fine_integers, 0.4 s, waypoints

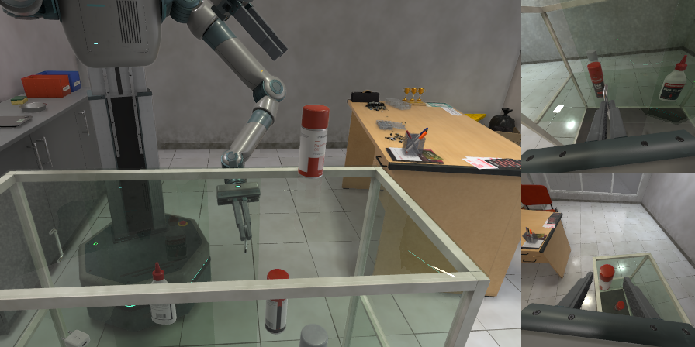R 713 265 1161, 44 56 -70, 79 -62 0, 70. L 648 220 656, 84 -19 -50, -22 -98 0, 7. Camera 1392 -115 1233, -81 41 -42, 44 90 2
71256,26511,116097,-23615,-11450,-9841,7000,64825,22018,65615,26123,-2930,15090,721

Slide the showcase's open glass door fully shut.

71324,26650,116019,-23597,-11479,-9808,7000,70886,37083,65665,26227,-2728,15140,0
